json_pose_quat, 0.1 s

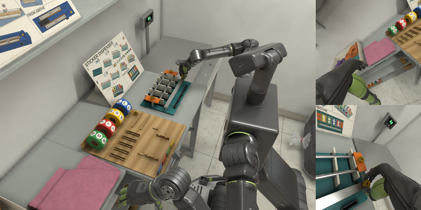R 392 -499 847, 0 1 -100, 62 -79 -1, 16, tips 15 33 124, 25 63 126, 6 64 125, -10 42 56, -22 41 51. L 310 438 1020, -1 0 -100, -100 0 1, 96, tips 15 12 123, 21 -106 124, 4 -106 125, -13 -107 122, -28 -104 102. Base. Camera 147 783 1792, 23 -70 -68, -95 -31 0
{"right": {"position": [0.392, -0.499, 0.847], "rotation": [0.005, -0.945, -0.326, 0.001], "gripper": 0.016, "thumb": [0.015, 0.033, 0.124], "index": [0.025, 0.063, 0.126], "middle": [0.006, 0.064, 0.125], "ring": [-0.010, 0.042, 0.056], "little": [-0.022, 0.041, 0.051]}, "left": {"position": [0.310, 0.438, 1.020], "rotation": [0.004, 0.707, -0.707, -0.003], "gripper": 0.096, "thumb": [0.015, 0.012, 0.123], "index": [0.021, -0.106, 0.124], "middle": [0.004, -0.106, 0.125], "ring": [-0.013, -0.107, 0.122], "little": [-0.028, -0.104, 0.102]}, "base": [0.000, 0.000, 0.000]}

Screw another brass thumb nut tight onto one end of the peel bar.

{"right": {"position": [0.392, -0.499, 0.846], "rotation": [0.004, -0.994, -0.109, 0.004], "gripper": 0.001, "thumb": [0.016, 0.041, 0.121], "index": [0.023, 0.055, 0.124], "middle": [0.006, 0.058, 0.123], "ring": [-0.011, 0.042, 0.056], "little": [-0.021, 0.041, 0.051]}, "left": {"position": [0.310, 0.439, 1.020]}}
